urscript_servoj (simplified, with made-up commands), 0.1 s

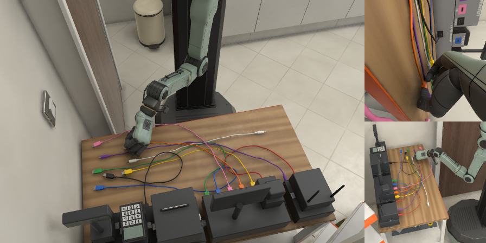R joints 36 3 116 0 -59 -58, 535 -361 6, 13 -72 -68, 99 11 8, 8, tips 22 37 129, 24 76 131, 8 53 89, -13 49 80. Torso joints 573. Base. Camera 1149 -178 1108, -55 4 -84, 9 100 -2
servoj([0.6313, 0.0508, 2.0279, 0.0033, -1.0251, -1.0049])
rq_move(236)
set_thumb([0.022, 0.037, 0.129])
set_index([0.024, 0.076, 0.131])
set_middle([0.008, 0.053, 0.089])
set_ring([-0.013, 0.049, 0.080])
set_torso([0.573])
set_base([0.000, 0.000, 0.0000])

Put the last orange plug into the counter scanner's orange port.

servoj([0.6319, 0.0471, 2.0110, 0.0049, -1.0079, -1.0065])
set_index([0.023, 0.077, 0.131])
set_base([0.000, 0.000, 0.0002])
